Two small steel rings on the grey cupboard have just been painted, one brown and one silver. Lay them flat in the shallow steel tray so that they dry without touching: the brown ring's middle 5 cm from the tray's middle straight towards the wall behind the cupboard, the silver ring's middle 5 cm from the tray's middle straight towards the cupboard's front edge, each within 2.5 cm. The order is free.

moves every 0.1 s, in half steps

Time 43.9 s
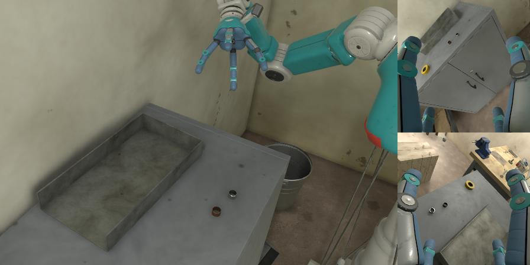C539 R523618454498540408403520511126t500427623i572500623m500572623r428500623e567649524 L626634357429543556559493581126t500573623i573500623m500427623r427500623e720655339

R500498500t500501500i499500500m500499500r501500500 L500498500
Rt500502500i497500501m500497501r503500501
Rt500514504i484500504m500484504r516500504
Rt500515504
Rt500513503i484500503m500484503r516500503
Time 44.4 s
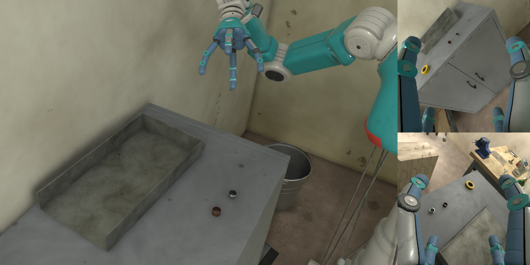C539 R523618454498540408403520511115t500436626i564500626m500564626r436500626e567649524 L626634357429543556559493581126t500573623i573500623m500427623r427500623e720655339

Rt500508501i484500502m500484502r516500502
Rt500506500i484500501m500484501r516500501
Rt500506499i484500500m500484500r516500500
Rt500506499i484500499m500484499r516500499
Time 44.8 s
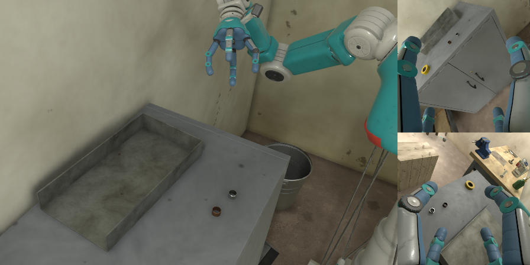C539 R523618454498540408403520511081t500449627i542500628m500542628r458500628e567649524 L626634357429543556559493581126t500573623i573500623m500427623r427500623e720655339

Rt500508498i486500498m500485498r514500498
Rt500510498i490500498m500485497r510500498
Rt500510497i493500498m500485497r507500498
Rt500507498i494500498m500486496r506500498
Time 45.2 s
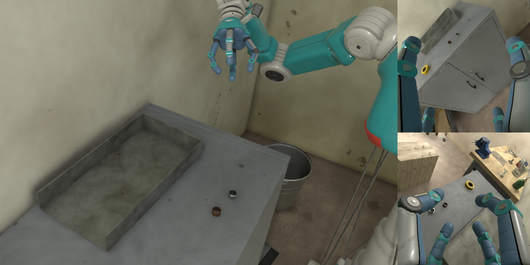C539 R523618454498540408403520511051t500460625i529500626m500524625r471500626e567649524 L626634357429543556559493581126t500573623i573500623m500427623r427500623e720655339

Ri495500498m500486495r505500498
Ri496500498m500486494r504500498
Rm500487493
R502496502i499500499m500487493r501500499
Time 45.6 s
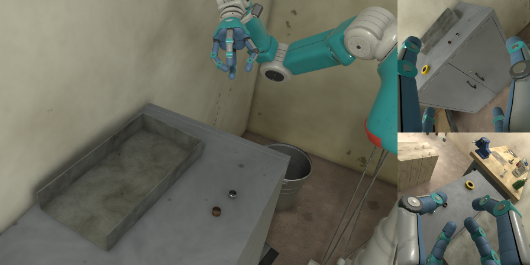C539 R523618454498540408403520511031t500463623i523500624m500508619r477500624e567649524 L626634357429543556559493581126t500573623i573500623m500427623r427500623e720655339

Rm500488492
Rm500489491
Rm500489491
Rm500490490
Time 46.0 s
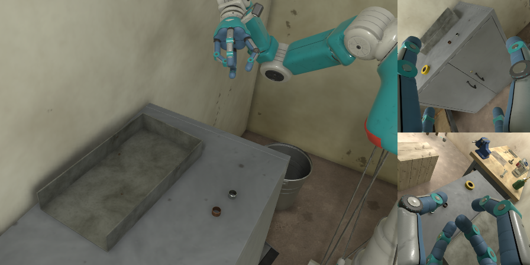C539 R524617454498540408403520511017t500464623i523500623m500494609r477500623e567649524 L626634357429543556559493581126t500573623i573500623m500427623r427500623e720655339

R500500500m500491490
R502508496501506494500m500491489
R503520492505512487500m500494491
R505530487508516481500m500496492
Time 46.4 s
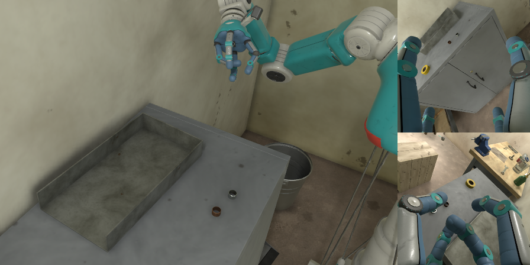C539 R524620453496542409404524516007t500464623i523500623m500484597r477500623e569650524 L626634357429543556559493581126t500573623i573500623m500427623r427500623e720655339

R504538485508518477500m500498494
R504542481509522475500m500499495
R504546479511524473500m500500495
R506546479509524473500m500500495
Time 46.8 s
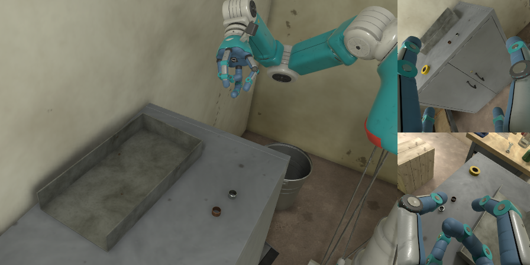C539 R524629449490549414414540532005t500464623i523500623m500482590r477500623e573651526 L626634357429543556559493581126t500573623i573500623m500427623r427500623e720655339

R506546481509522473500m500500495
R504546479511522473500m500500495
R504546479511524473500m500500495
R506546479511524473500m500501495
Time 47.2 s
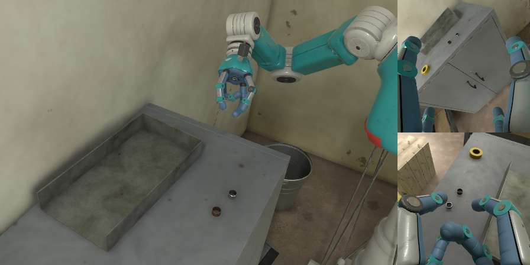C539 R525640444487558420431553550005t500464623i523500623m500482584r477500623e575652526 L626634357429543556559493581126t500573623i573500623m500427623r427500623e720655339

R506546479509524473500m500501496
R506546477509524473500m500501497e496512484
R504546477511524473500e494514481
R504544477511522473500
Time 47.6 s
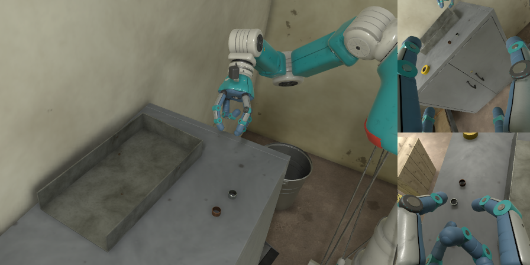C539 R526651440486567427453560564006t500464623i523500623m500483579r477500623e574654523 L626634357429543556559493581126t500573623i573500623m500427623r427500623e720655339

R506544477511522473500
R506546477511524473500
R505546475511524473500
R505544475509524473500
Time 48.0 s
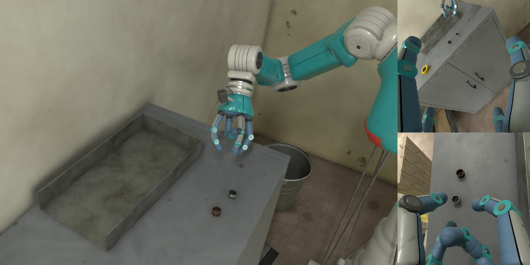C539 R527660435488574434475562574006t500464623i523500623m500483579r477500623e572656519 L626634357429543556559493581126t500573623i573500623m500427623r427500623e720655339

R505540475509524473500
R505536475509522475500
R506530477508516479500
R506520483506512485500e495514474
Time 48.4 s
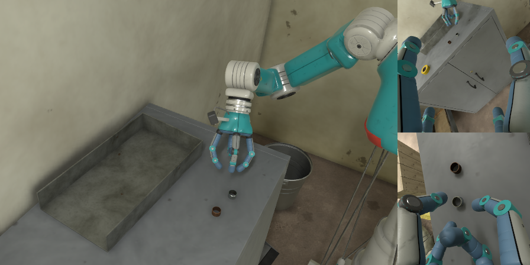C539 R529670429494581441501559581006t500464623i523500623m500483579r477500623e569659513 L626634357429543556559493581126t500573623i573500623m500427623r427500623e720655339

R505512487503510492500
R501504494502506496500
hold
hold
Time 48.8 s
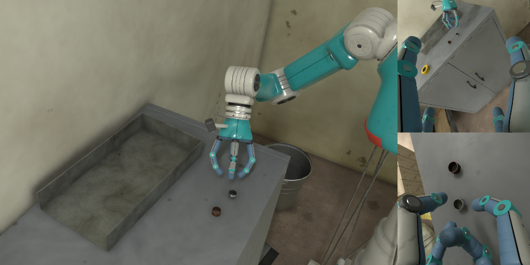C539 R529672427494582443508557582006t500464623i523500623m500483579r477500623e569661510 L626634357429543556559493581126t500573623i573500623m500427623r427500623e720655339

R502500500
R507510489
R510520479
R511530475
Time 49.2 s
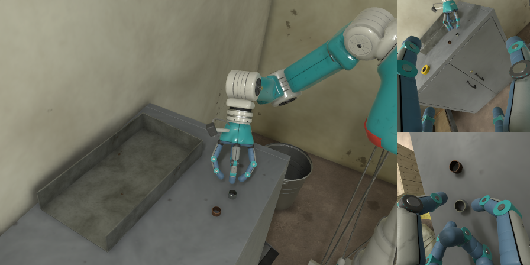C539 R530674425495582443508557582006t500464623i523500623m500483579r477500623e570662509 L626634357429543556559493581126t500573623i573500623m500427623r427500623e720655339

R509536475498498500500
R506530481
R503518490
R500506498500500500500
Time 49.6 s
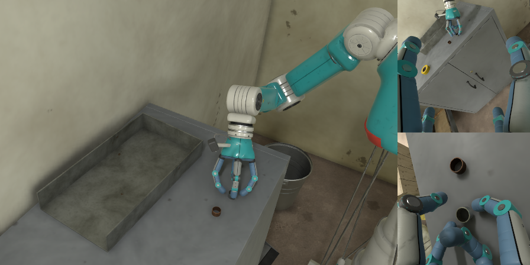C539 R532681421495582443507558581006t500464623i523500623m500483579r477500623e572664507 L626634357429543556559493581126t500573623i573500623m500427623r427500623e720655339

hold
hold
hold
R502498500i496500501r504500501
hold
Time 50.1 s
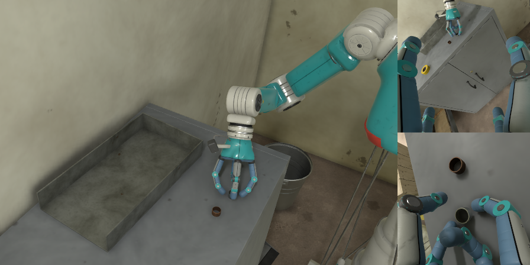C539 R532681421495582443507558581006t500464623i522500624m500483579r478500624e572664507 L626634357429543556559493581126t500573623i573500623m500427623r427500623e720655339

hold
Ri496500500r504500500
Ri496500500r504500500
Ri496500500r504500500
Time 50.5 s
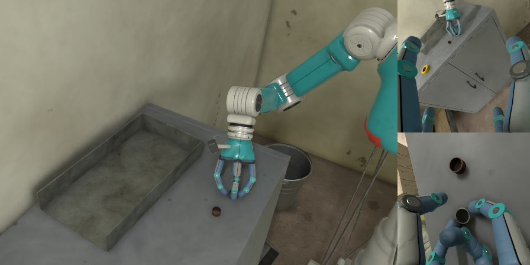C539 R532681421495582443507558581006t500464623i518500624m500483579r482500624e572664507 L626634357429543556559493581126t500573623i573500623m500427623r427500623e720655339

Ri495500499r505500499
Ri495500499r505500499
Ri495500499r505500499
Ri494500498r506500498
Ri493500498r507500498
Ri492500497r508500497
Ri495500498r505500498
R500492502i496500498r504500498
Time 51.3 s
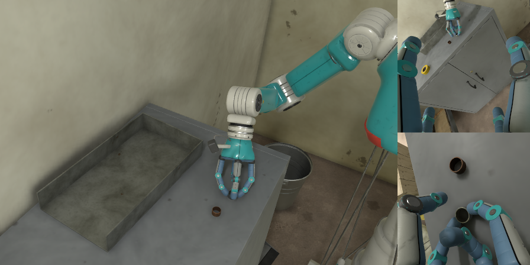C539 R532681421495582443507558581006t500464623i515500625m500483579r485500625e572664507 L626634357429543556559493581126t500573623i573500623m500427623r427500623e720655339

R498482502
R494464501
R486448502
R468434505500498500500e454480487
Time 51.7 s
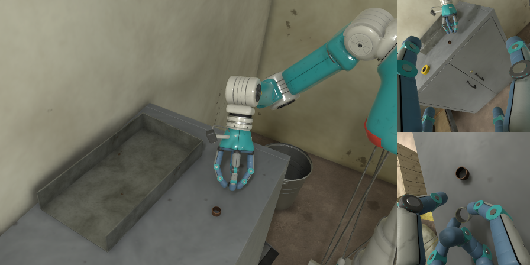C539 R530674421495582443507558581006t500464623i515500625m500483579r485500625e568662506 L626634357429543556559493581126t500573623i573500623m500427623r427500623e720655339

R449428510e442474482
R427436512500496500500e436464483
R409450514e438460485
R397468517500496500500e444460482
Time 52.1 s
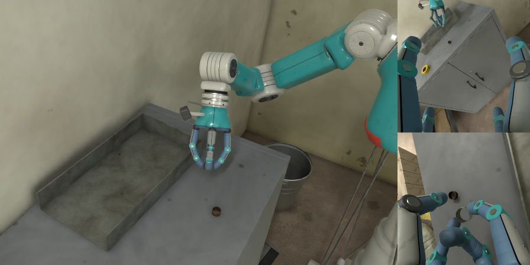C539 R512661424497582443505557582006t500464623i515500625m500483579r485500625e555655502 L626634357429543556559493581126t500573623i573500623m500427623r427500623e720655339

R391484518e449462479
R391504516500498500500e457466477
R395520514498498502500e461472472
R413534510500498502500
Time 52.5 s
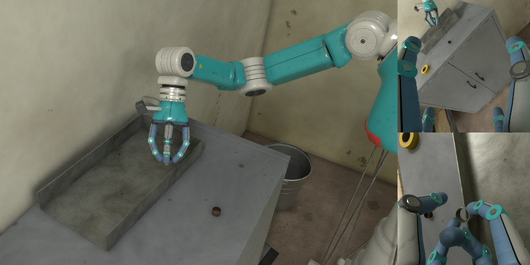C539 R489663426499582442503558582006t500464623i515500625m500483579r485500625e545648497 L626634357429543556559493581126t500573623i573500623m500427623r427500623e720655339

R432540505500498500500
R454538503 L502496502
R474532499500500502500
R490518499
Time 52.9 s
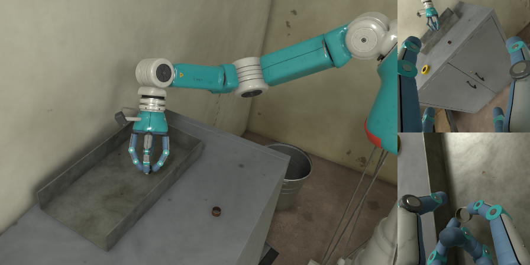C539 R481672426499582443502557582006t500464623i515500625m500483579r485500625e541645493 L626634357429543556559493581126t500573623i573500623m500427623r427500623e720655339

R498504500
R500498502500500500500
hold
R500500500
R499510494
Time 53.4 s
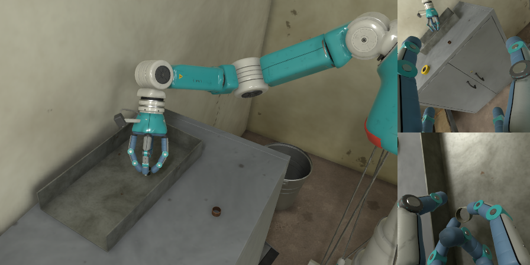C539 R480672426499582443501557582006t500464623i515500625m500483579r485500625e541645492 L626634357429543556559493581126t500573623i573500623m500427623r427500623e720655339

R499524490
R499532488
R499534488
R499524492
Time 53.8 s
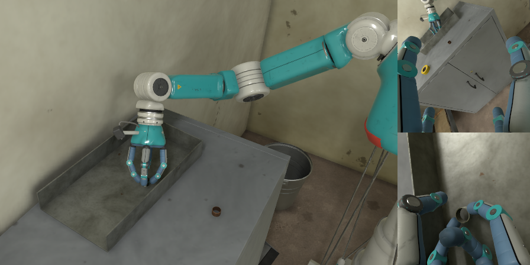C539 R480679423499582443502557582006t500464623i515500625m500483579r485500625e542647490 L626634357429543556559493581126t500573623i573500623m500427623r427500623e720655339

R500514498
R500504500
hold
hold
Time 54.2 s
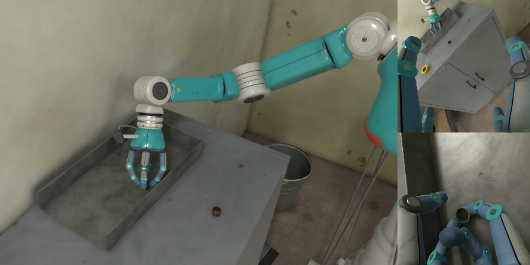C539 R480681423499582443501557582006t500464623i515500625m500483579r485500625e542648489 L626634357429543556559493581126t500573623i573500623m500427623r427500623e720655339

Ri502500500r498500500
hold
Ri503500500r497500500
hold
Ri503500500r497500500
hold
Ri503500500r497500500
hold
Ri502500500r498500500
Ri502500500r498500500
Ri502500500r498500500
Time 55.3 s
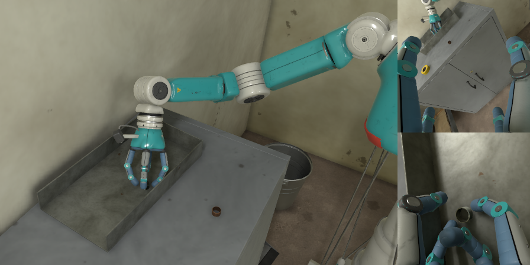C539 R480681423499582443501557582006t500464623i522500625m500483579r478500625e542648489 L626634357429543556559493581126t500573623i573500623m500427623r427500623e720655339

Ri502500500r498500500
R500494502i501500499r499500499
R502478504498502500500e502502500
R505458506i500500499r500500499
R519444506498502500500
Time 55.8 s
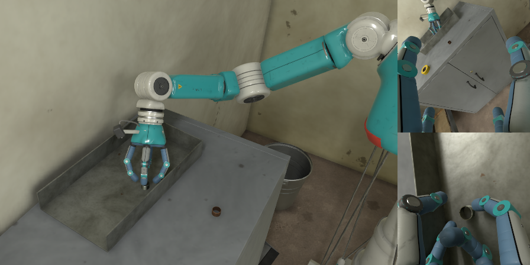C539 R480677424499581442502558581006t500464623i523500624m500483579r477500624e542647490 L626634357429543556559493581126t500573623i573500623m500427623r427500623e720655339

R535436504498502500500
R558442498498504500500
R577454490496504500500e529524525
R587476484e538534518
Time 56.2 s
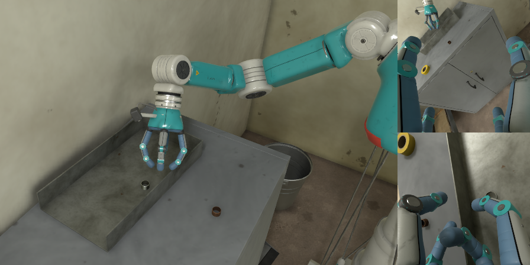C539 R491665423496580441504560580006t500464623i523500623m500483579r477500623e546649496 L626634357429543556559493581126t500573623i573500623m500427623r427500623e720655339

R590492480496502498500
R588508476496504498500
R586520474496504500500
R574528474
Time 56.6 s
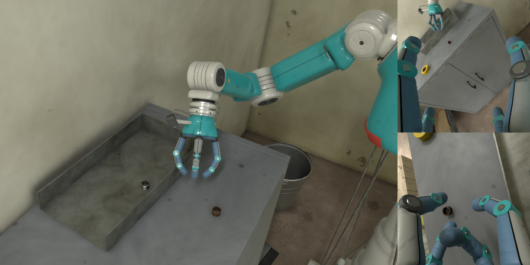C539 R510666418495579438506562578006t500464623i523500623m500483579r477500623e555657499 L626634357429543556559493581126t500573623i573500623m500427623r427500623e720655339

R556532478498502498500e540532498
R538530482498502498500e534528494
R523524487
R511512493
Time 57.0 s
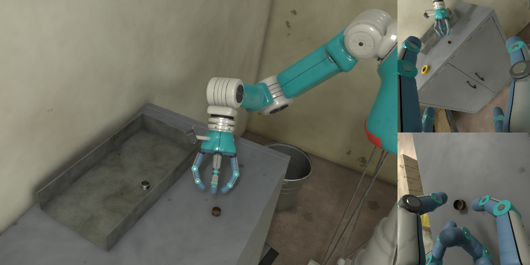C539 R519672414494578437507563577006t500464623i523500623m500483579r477500623e562662499 L626634357429543556559493581126t500573623i573500623m500427623r427500623e720655339

hold
hold
hold
R503506490
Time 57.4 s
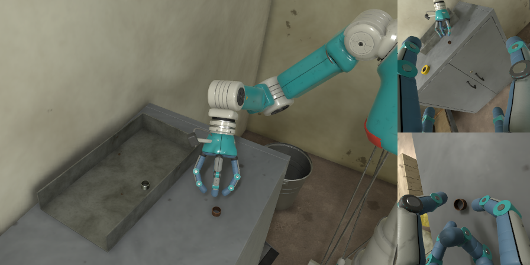C539 R520673414494578437507563578006t500464623i523500623m500483579r477500623e562662499 L626634357429543556559493581126t500573623i573500623m500427623r427500623e720655339

R508518479
R511528473
R509532473
R504524481
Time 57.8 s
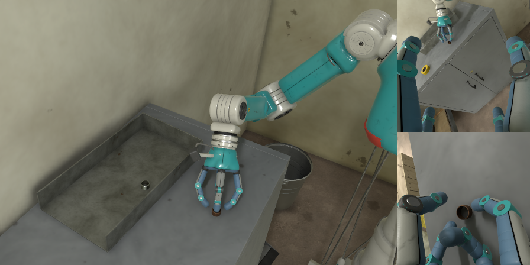C539 R522680408494578437507563578006t500464623i523500623m500483579r477500623e564664496 L626634357429543556559493581126t500573623i573500623m500427623r427500623e720655339

R501516490
hold
hold
hold
Ri496500501r504500501
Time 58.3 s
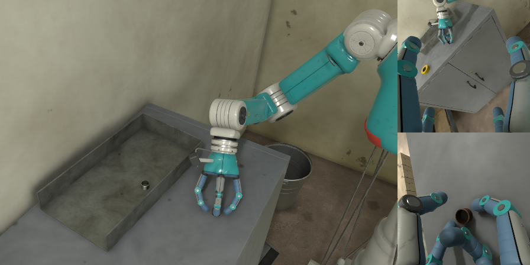C539 R522681407494578437507563577006t500464623i523500623m500483579r477500623e564665495 L626634357429543556559493581126t500573623i573500623m500427623r427500623e720655339

hold
hold
Ri496500500r504500500
Ri496500500r504500500
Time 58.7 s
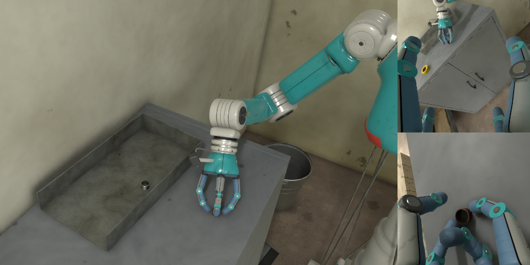C539 R522681407494578437507563577006t500464623i518500624m500483579r482500624e564665495 L626634357429543556559493581126t500573623i573500623m500427623r427500623e720655339

Ri495500500r505500500
Ri495500499r505500499
Ri495500499r505500499
Ri493500497r507500497
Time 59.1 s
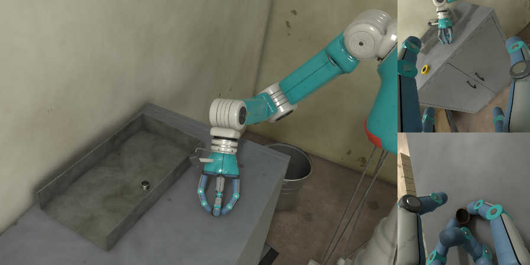C539 R522681407494578437507563577006t500464623i515500625m500483579r485500625e564665495 L626634357429543556559493581126t500573623i573500623m500427623r427500623e720655339

Ri492500497r508500497
hold
hold
R500492502i497500499r503500499
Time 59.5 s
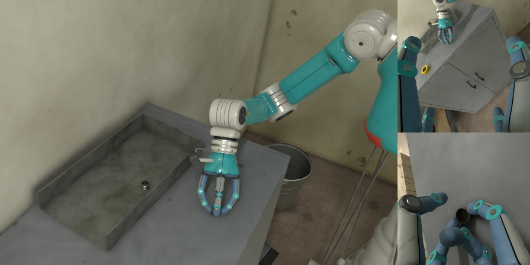C539 R522681407494578437507563577006t500464623i515500625m500483579r485500625e564665495 L626634357429543556559493581126t500573623i573500623m500427623r427500623e720655339

R500482502498502500500
R496466502498504502500
R487450507500506500500e483492492
R470438515500512500500
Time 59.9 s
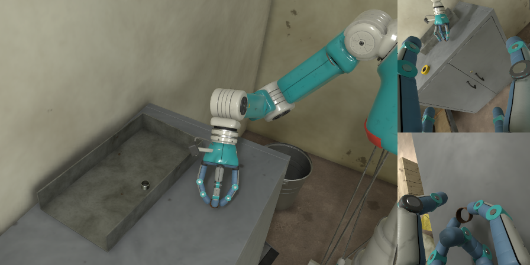C539 R519673408492577437510563577006t500464623i515500625m500483579r485500625e562664494 L626634357429543556559493581126t500573623i573500623m500427623r427500623e720655339

R452432523500520500500
R433438533500526500500
R418450541500530500500
R409464546500530500500e472478499
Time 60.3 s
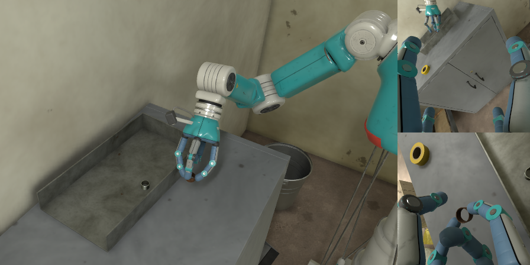C539 R506663414481578440523563574006t500464623i515500625m500483579r485500625e555659494 L626634357429543556559493581126t500573623i573500623m500427623r427500623e720655339

R405478547500530500500e477482496
R403492547500530500500e479482496
R405504547500530502500e482484498
R404516545500530502500e483488494
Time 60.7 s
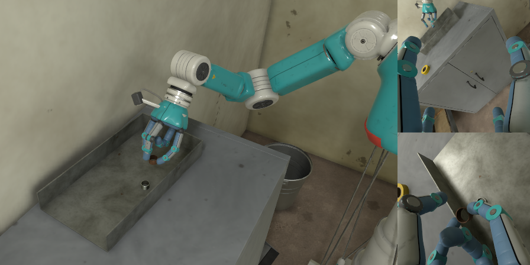C539 R482661426467578446541563566006t500464623i515500625m500483579r485500625e550654493 L626634357429543556559493581126t500573623i573500623m500427623r427500623e720655339

R408526542500530502500e485490490
R421532535500526502500e489494487
R437536529500522500500
R456534521500518500500
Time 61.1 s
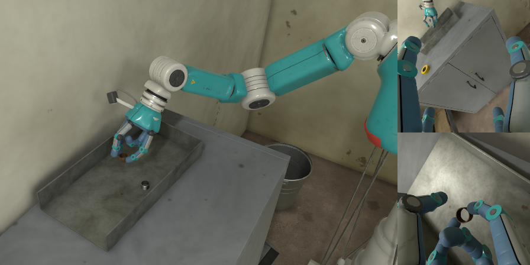C539 R466669433458578453552563558006t500464623i515500625m500483579r485500625e547653491 L626634357429543556559493581126t500573623i573500623m500427623r427500623e720655339

R473526511500512502500
R489516505500506502500
R496504502
R500498500500502500500
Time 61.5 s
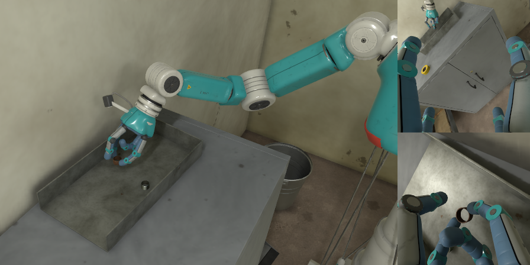C539 R463672433456577455554563556006t500464623i515500625m500483579r485500625e547653490 L626634357429543556559493581126t500573623i573500623m500427623r427500623e720655339

hold
hold
R494510503
R488522503
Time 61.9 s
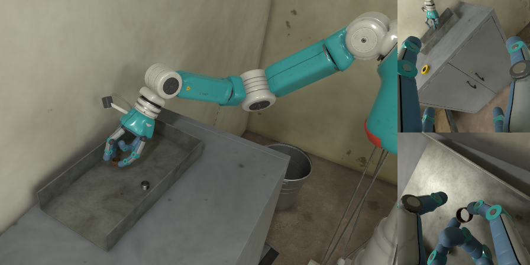C539 R462674434455578455554563555006t500464623i515500625m500483579r485500625e547653489 L626634357429543556559493581126t500573623i573500623m500427623r427500623e720655339

R486528502
R488528501500498500500
R492522501
R496512500
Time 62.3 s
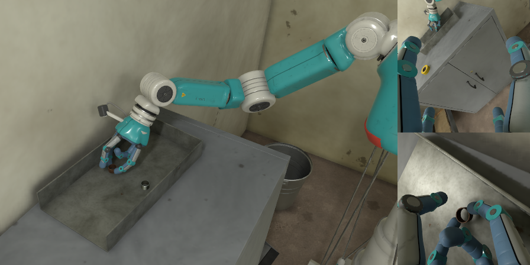C539 R460680433456578455554563556006t500464623i515500625m500483579r485500625e547653488 L626634357429543556559493581126t500573623i573500623m500427623r427500623e720655339

R500504500
hold
hold
hold
Ri503500500r497500500
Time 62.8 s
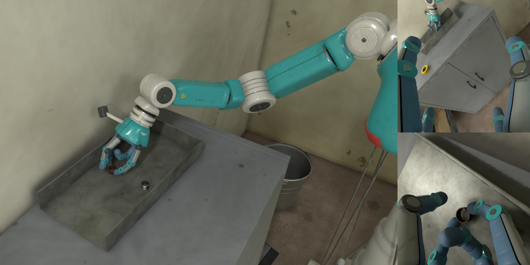C539 R460681433456578455554563556006t500464623i516500625m500483579r485500625e547653488 L626634357429543556559493581126t500573623i573500623m500427623r427500623e720655339

hold
hold
Rr497500500
Ri502500500
Ri503500500r497500500
